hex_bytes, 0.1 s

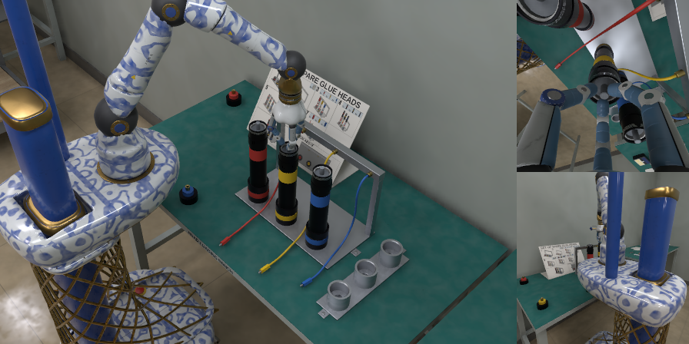R 77 1098 1309, -1 100 0, 94 1 -33, 17, tips 0 -17 146, 14 8 145, -14 8 146. Base. Camera 2132, 0 68 73, 100 0 0

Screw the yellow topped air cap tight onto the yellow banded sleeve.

83275A7A67FE801779ADC8007B27F38448247FE7C78237FF800800800
